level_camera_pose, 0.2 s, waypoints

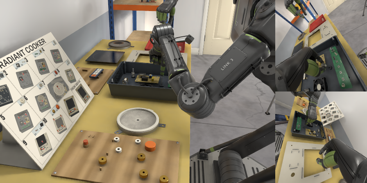R 148 310 1282, -1 100 -1, -68 -1 -74, 6, tips 15 32 125, 16 61 125, 6 43 74, -10 41 66, -22 39 59. L 102 431 985, -1 100 2, 0 2 -100, 3, tips 15 -33 124, 17 -57 126, 7 -45 63, -10 -43 56, -22 -42 50. Base. Camera 506, 0 47 88, 100 0 0
R537578570499600499432499426006t500500500i500500500m500500500r500500500l500500500 L526608496499600502500502400003t500500500i500500500m500500500r500500500l500500500 B500500500

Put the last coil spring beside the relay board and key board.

L525610496499600503500503400000t501491498i500508497
